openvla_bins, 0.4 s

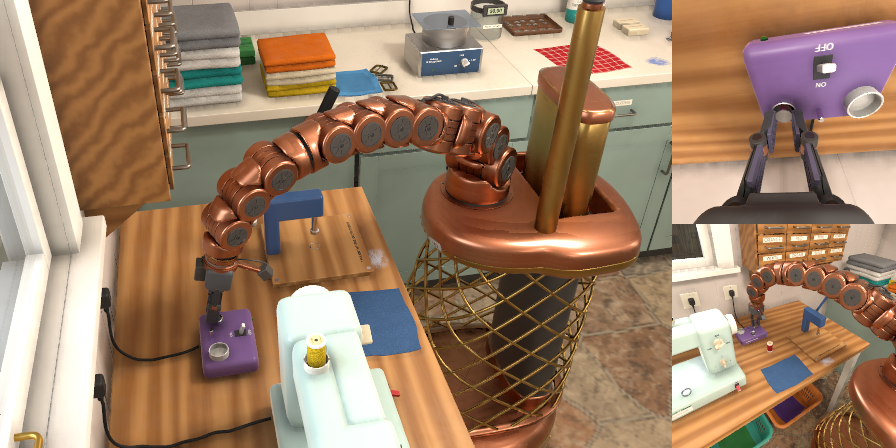R -254 180 1505, -21 81 55, 12 58 -80, 19. Camera 1098, 0 -81 -59

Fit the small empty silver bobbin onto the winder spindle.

128 127 127 128 128 129 78
